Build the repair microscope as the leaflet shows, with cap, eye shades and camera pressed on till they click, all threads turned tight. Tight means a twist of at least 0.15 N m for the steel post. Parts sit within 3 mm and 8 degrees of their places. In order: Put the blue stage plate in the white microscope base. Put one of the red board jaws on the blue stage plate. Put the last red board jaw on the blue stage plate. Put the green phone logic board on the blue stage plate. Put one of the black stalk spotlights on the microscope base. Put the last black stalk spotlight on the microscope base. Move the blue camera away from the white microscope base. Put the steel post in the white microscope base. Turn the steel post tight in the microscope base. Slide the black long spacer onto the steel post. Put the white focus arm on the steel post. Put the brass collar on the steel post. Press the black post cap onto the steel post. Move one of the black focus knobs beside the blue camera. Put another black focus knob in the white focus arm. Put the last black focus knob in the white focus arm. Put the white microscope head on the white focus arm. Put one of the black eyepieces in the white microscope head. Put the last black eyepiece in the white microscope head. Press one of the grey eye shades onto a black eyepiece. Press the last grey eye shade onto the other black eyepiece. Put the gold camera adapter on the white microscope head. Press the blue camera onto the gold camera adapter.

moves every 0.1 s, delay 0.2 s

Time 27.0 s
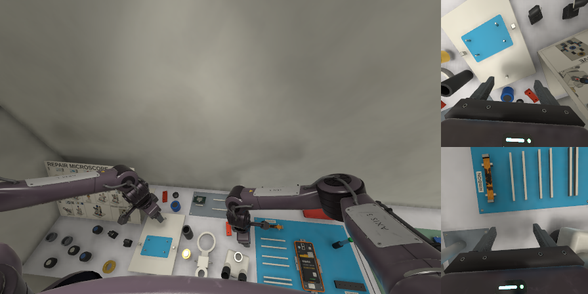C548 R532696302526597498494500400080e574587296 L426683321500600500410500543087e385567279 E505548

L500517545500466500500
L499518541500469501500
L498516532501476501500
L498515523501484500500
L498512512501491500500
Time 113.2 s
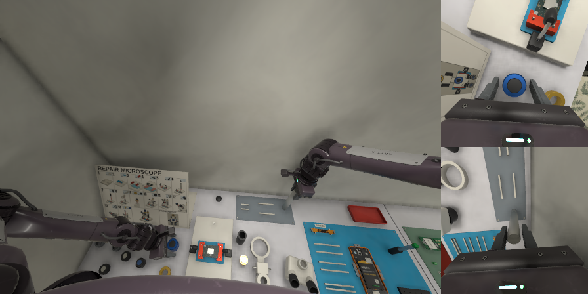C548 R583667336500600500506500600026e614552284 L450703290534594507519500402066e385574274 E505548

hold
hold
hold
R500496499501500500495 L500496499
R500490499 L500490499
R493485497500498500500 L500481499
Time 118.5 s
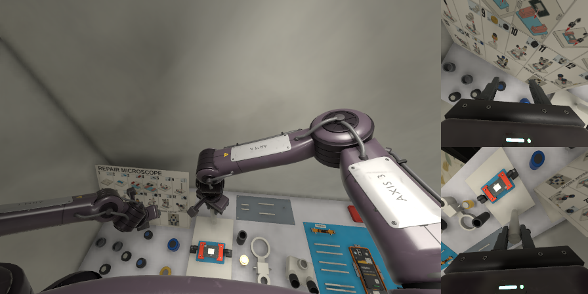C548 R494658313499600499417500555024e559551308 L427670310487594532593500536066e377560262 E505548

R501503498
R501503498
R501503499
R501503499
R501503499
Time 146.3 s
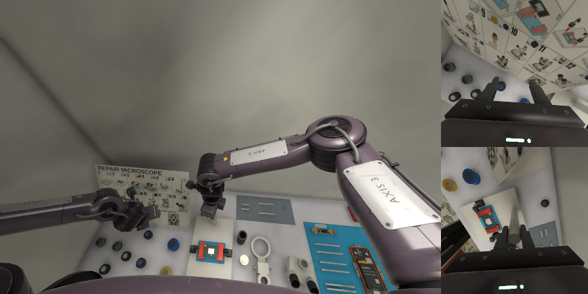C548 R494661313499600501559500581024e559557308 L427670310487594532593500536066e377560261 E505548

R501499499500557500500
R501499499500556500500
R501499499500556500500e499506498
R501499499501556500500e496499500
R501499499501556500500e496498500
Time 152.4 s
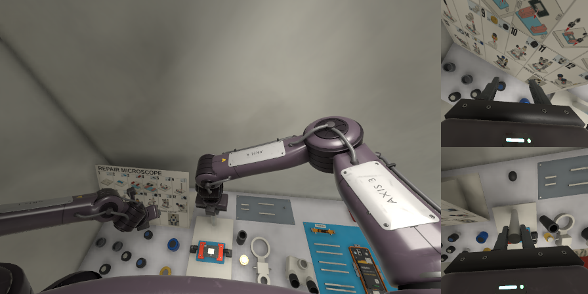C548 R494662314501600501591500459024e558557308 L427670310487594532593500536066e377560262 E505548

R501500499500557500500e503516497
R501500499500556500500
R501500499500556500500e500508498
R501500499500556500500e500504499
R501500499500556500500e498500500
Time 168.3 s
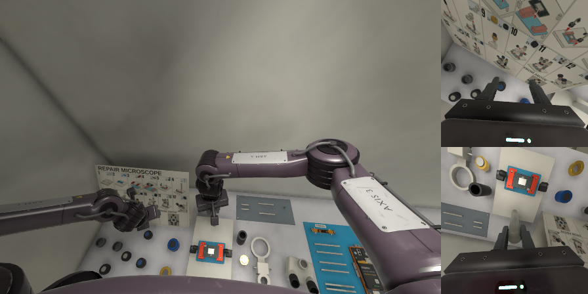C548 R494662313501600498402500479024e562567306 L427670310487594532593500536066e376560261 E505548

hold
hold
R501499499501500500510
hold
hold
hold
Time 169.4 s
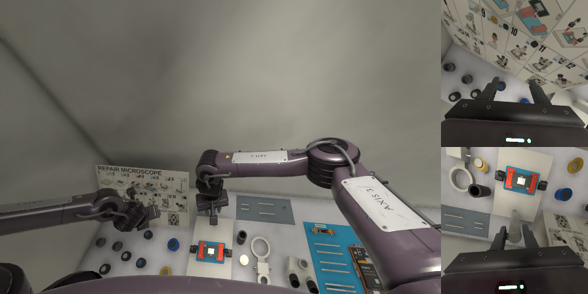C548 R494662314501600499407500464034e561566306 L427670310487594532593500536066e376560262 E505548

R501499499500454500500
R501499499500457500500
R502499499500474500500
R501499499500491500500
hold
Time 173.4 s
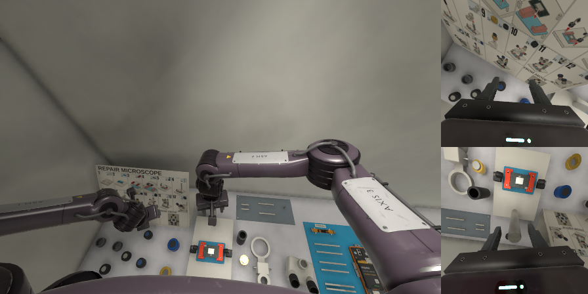C548 R494660313500600499401500483057e563567306 L427670310487594532593500536066e377560262 E505548

R504477497502490501500e503475504
R506492495504480502500
R508502494506471502500
R510506494508465501500
R510507494509463500500
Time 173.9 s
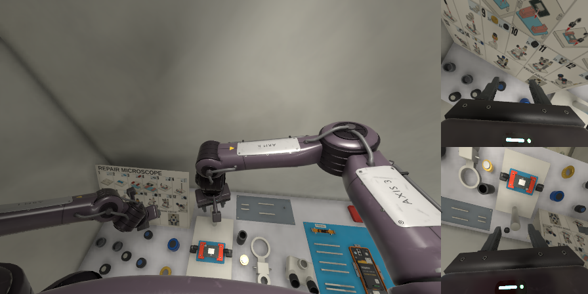C548 R495650312498600503408499462057e567557307 L427670310487594532593500536066e377560262 E505548

R510508493509463499500
R510509492509463498500
R510509492510463498500
R512509491511463497500
R513510491511464495500
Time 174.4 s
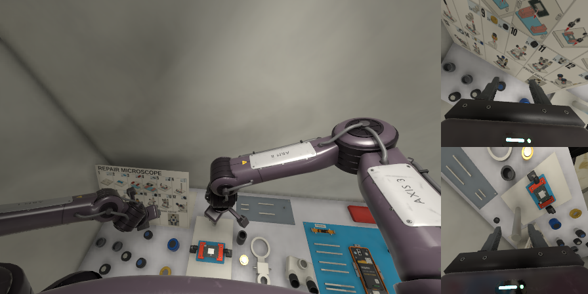C548 R500655309492598517454511412057e572554307 L427670310487594532593500536066e376560262 E505548

R513511490512464494500e503492500
R513511490512464494500e501490500
R515512490512465492500e504496499
R516512489513465491500e516512495
R516512489514466491500e526521491
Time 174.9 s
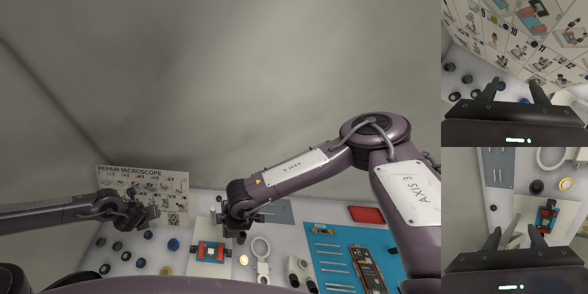C548 R508661305485594532528535411057e575551307 L427670310487594532593500536066e376560262 E505548

R517513490514466490500e530521489
R517511492514466488500e524514489
R515509492514467487500e515506493
R510506494513473489500e506500497
R507504497510479491500e500498500
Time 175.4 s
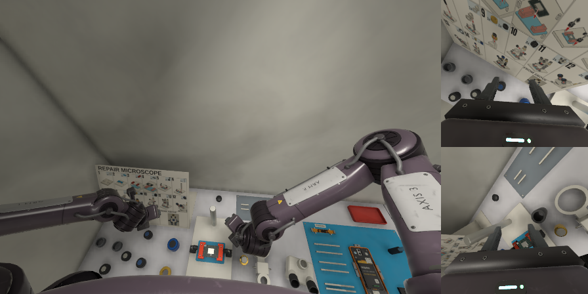C548 R516668300479587544581541458057e587559302 L427670310487594532593500536066e376560262 E505548

R506503498509482492500e507504496
R506502498509483493500e522515486
R507502498510482492500e531523479
R508502499510481490500e529525476
R507502499511480489500e524524476
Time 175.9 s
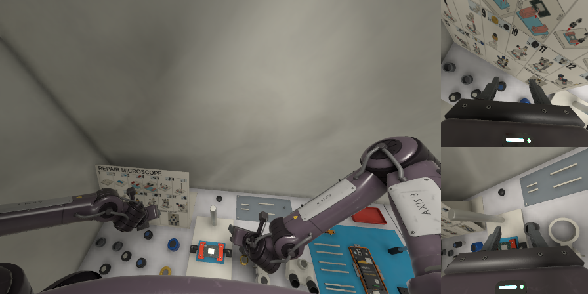C548 R519670299475583550594533492057e596565297 L427670310487594532593500537066e377561262 E505548

R506501500513478488500e519523477
R506502500514477487500e514521480
R506504501513480488500e508517485
R504506501510485491500e503514489
R502508500505492495500e503511491
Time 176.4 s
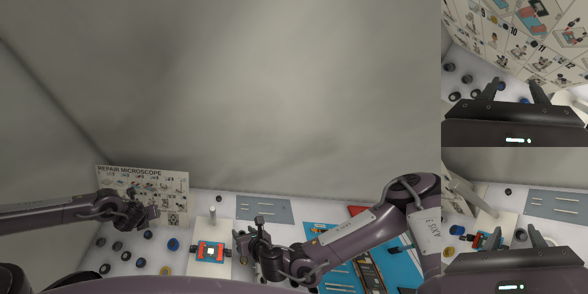C548 R523672300471576559592506538057e605577286 L427670310487594532593500536066e376560262 E505548

R501508499e501508494
Re500504497
R500501499
hold
hold
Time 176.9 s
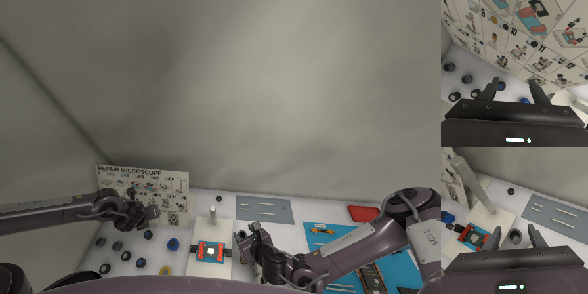C548 R523675300470574560590500544057e605581284 L427670310487594532593500536066e376560262 E505548

hold
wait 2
R500503498e500504497
R500508498e501508493
R501515499e501513490
R501520498e500516487
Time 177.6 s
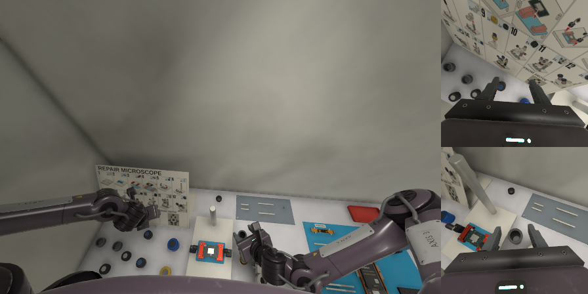C548 R523677300470574560590500544057e606583282 L427670310487594532593500536066e376561262 E505548

R501521498e499517486
R501520499e499516486
R501516499e499512489
R501510498e499508492
R500504499e500504496
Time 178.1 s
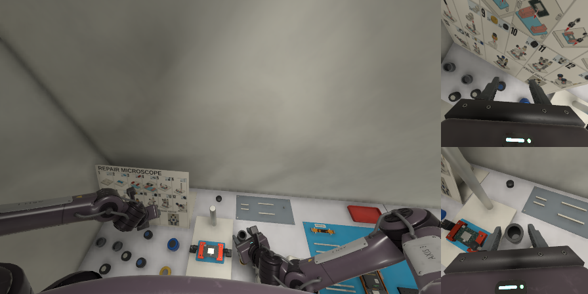C548 R523688300471574560590500544057e605591275 L427670310487594532593500536066e376560262 E505548

hold
hold
hold
R501500499501500500460
R501500499501500500460
R500500498500500500460
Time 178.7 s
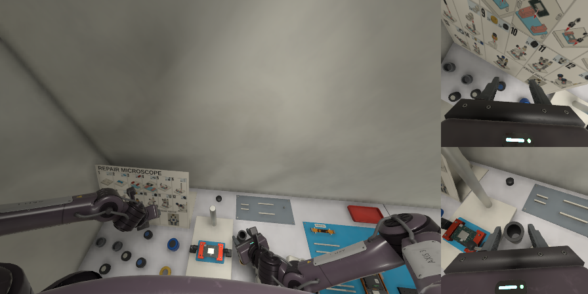C548 R523689300471574560590500544057e605592274 L427670310487594532593500536066e376560262 E505548

hold
hold
R501499499500500500460
R501499499500500500490
R501499499500500500490
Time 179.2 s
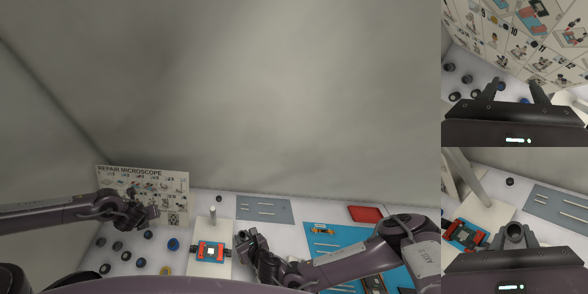C548 R523689300471574560590500544037e605592274 L427670310487594532593500536066e376560262 E505548

R500496499500500500490
R500489499e508498492
R498481500500496500500e516494486
R494473502498490498500e520485488
R487464506497483497500
R481457508496476497500
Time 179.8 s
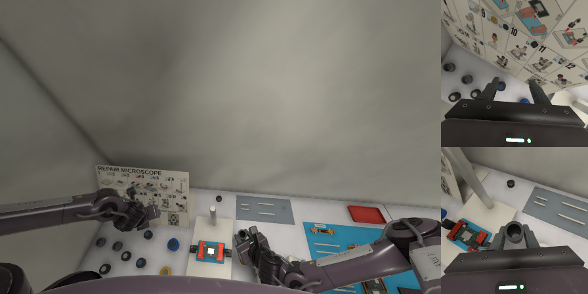C548 R522683300469575558588499548037e611589270 L427670310487594532593500536066e376560262 E505548

R479453509495471497500
R479449509496468497500
R480446509497467498500
R480445508498466499500
R477447508499466501500e488464527
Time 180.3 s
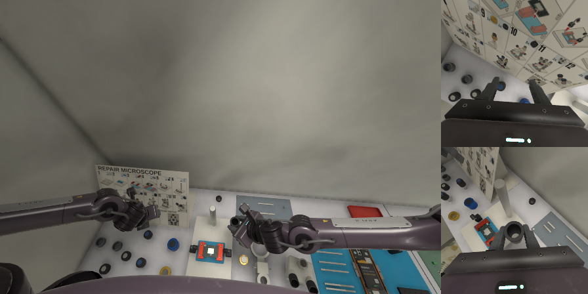C548 R510655306448580529548499588037e617569277 L427670310487594532593500536066e376561262 E505548

R473452510499467504500
R471460512500470505500
R471470512501475506500
R476481509501481505500
R485495505501488504500
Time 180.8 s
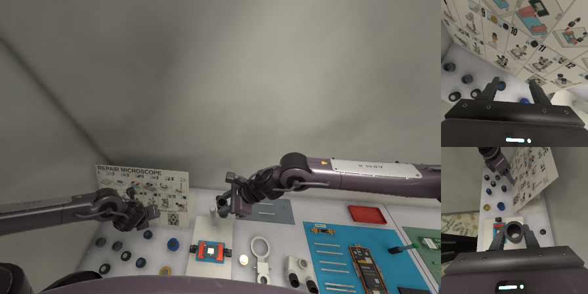C548 R497632311437577497496500600037e607555291 L427670310487594532593500536066e376560262 E505548

R493504501500494502500
R499507499
R501506499
R501505499
R501503499
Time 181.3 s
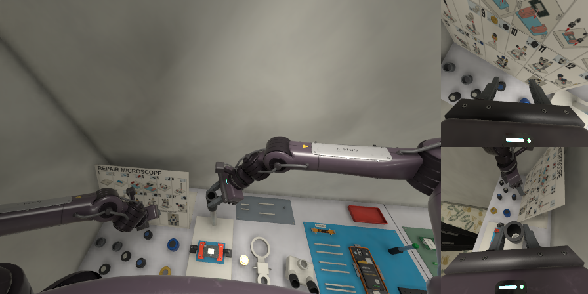C548 R491632313435575487480500598037e603556294 L427670310487594532593500536066e376560261 E505548

hold
R501500499
hold
hold
hold
hold
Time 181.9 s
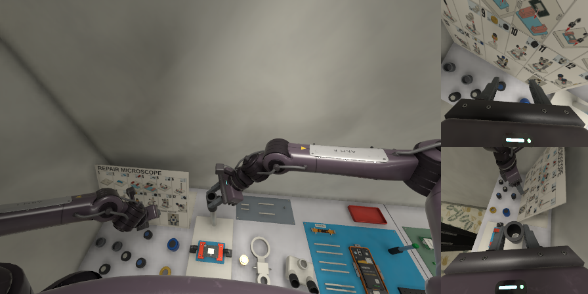C548 R491633313435575487480500598037e602556294 L427670310487594532593500536066e376560261 E505548

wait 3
R501500498
R501502498
R501504499
R502505499
R502505499
R501504499
R501503499
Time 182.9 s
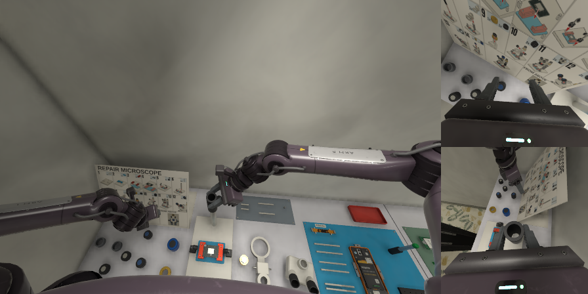C548 R491636313435575487480500598037e602557294 L427670310487594532593500536066e376560261 E505548

R501503499501500501500
R501503498
R501502498
R501501499
hold
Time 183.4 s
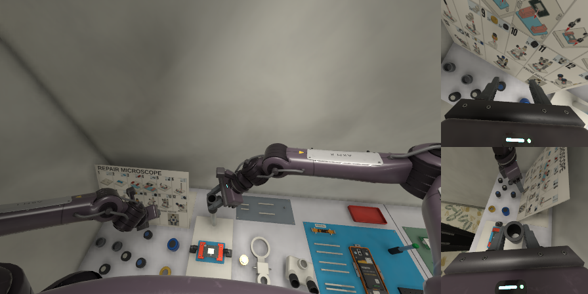C548 R491638313434574487480499598037e602559294 L427670310487594532593500536066e376560261 E505548

hold
R501504498
R501510498
R501518499
R501524499
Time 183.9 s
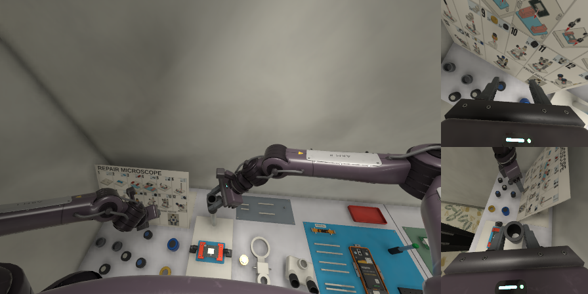C548 R491640313434574487480499598037e602560294 L427670310487594532593500536066e376560261 E505548

R501527499
R501526499
R501527499
R501527499
R501526499
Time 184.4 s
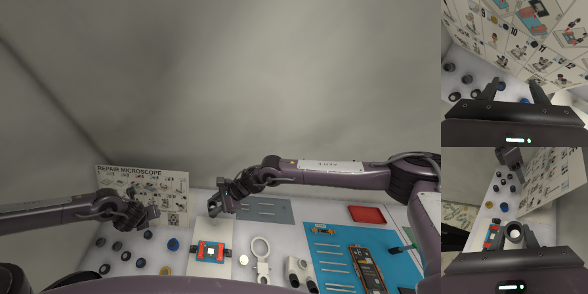C548 R491655313434574487480499598037e598567295 L427670310487594532593500536066e376560261 E505548

R501526499
R501527499
R501526499e488511502
R501526499
R501526499
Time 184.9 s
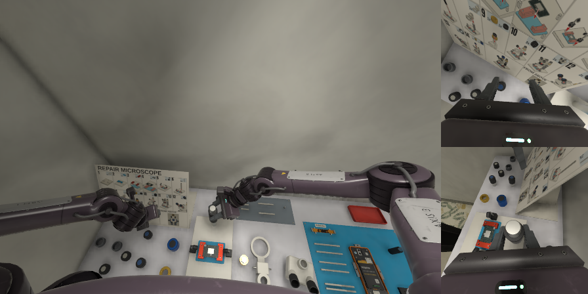C548 R491669313434574487480499598037e593575295 L427670310487594532593500536066e376560262 E505548

R501524499
R501519499
R501513499
R501514499
R501515499
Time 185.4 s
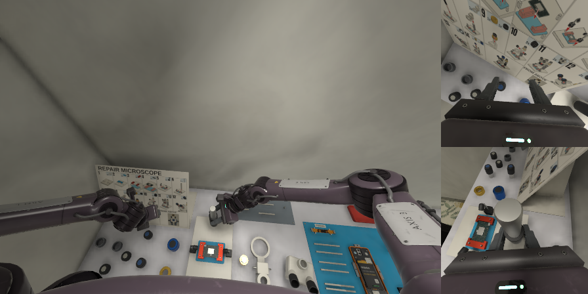C547 R490680314434574487480500598037e588580295 L427670310487594532593500536066e376561262 E505548

hold
hold
R502515499
hold
R502516499
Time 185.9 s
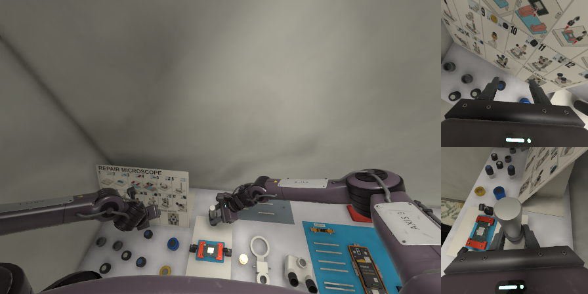C547 R490680315433573486480500598037e588581296 L426670311487594532593501536066e376561264 E505548

R502517499
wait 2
R502510499
R502503499
R502501499
R502501499
R502499500
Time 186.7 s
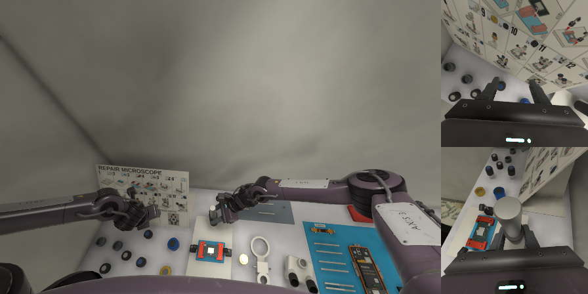C548 R491680313433573487480500598037e589580295 L427670311487594532593500536066e376561262 E505548

hold
R502499501
R501499501
R500499501
hold
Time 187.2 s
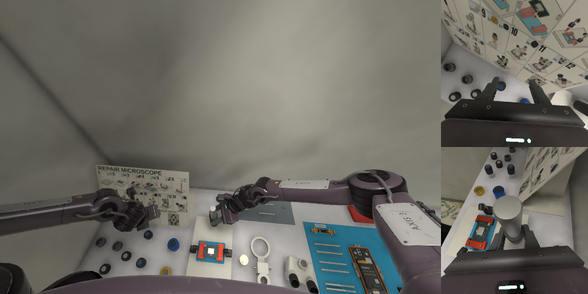C548 R491680313433573487480500598037e589580295 L427670310487594532593500536066e376560262 E505548

R499499500
R499499499
R500499498
R501499497
R502499497
R503499497
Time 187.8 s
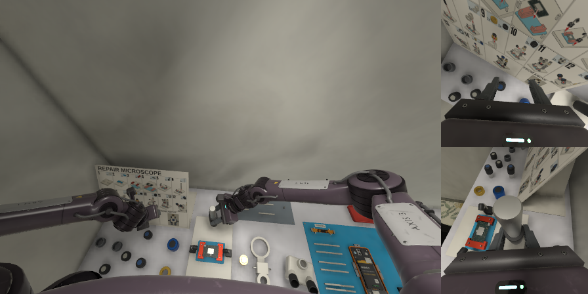C548 R491680313433573487480499598037e589580294 L427670310487594532593500536066e376560261 E505548

R503499498
R504499499
R504499500
R504499501
R503499502
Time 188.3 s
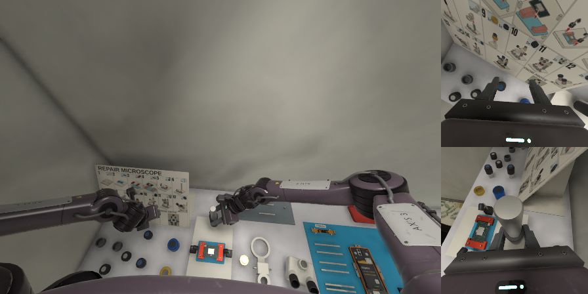C548 R491680313433573487480499598037e590580294 L427670310487594532593500536066e376560261 E505548

R501499503
R500499502
R499499502
R498499500
R498499499
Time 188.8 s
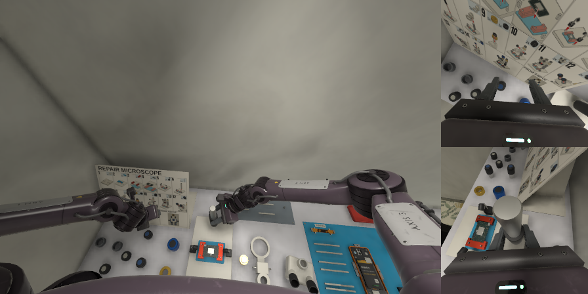C548 R491680313433573487480500598037e589580295 L427670310487594532593501536066e376560262 E505548

R499499497
R500499496
R501499496
R502499496
R502499497
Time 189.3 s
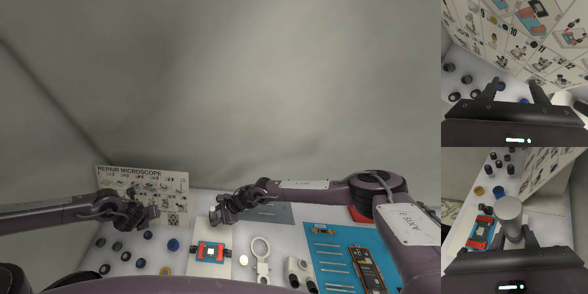C548 R491680312433573487481499598037e590580294 L427670310487594532593500536066e376560261 E505548

R501499499
R501499500
hold
hold
hold
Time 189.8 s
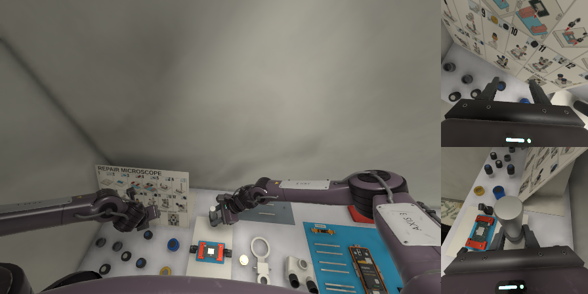C548 R491680313433573487480499598037e589580294 L427670310487594532593500536066e376560262 E505548

R501500499
R501502499
R501503499
R501504499
R501505499
R501505499
R501505499
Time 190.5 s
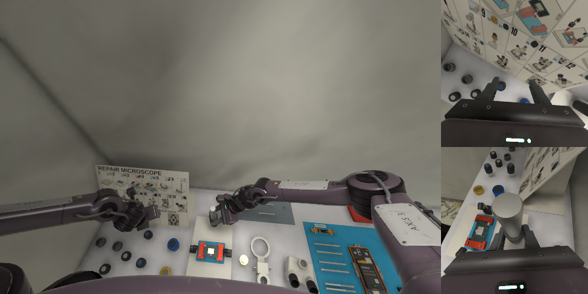C548 R491682313433573487480499598037e589581294 L427670310487594532593500536066e376560262 E505548

R501504499
R501503499
R501503499
hold
hold
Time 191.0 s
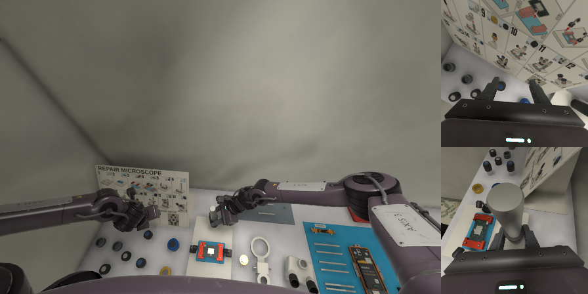C548 R491684313433573487480499598037e588582294 L427670310487594532593500536066e376560262 E505548

R501499499500500500500 L501497499
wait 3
R501499499500500500527
L500499499
hold
hold
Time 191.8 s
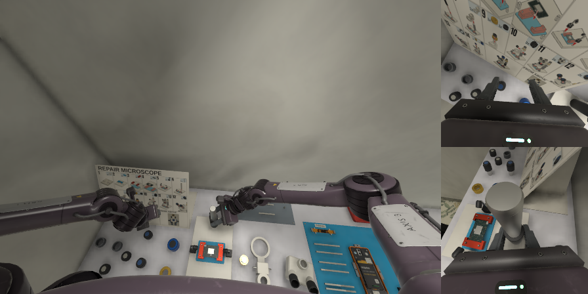C548 R491684313433573487480500598037e588582294 L427670310487594532593500536066e376560261 E505548

hold
hold
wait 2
R502499499
R505496500
R510491500501500499500
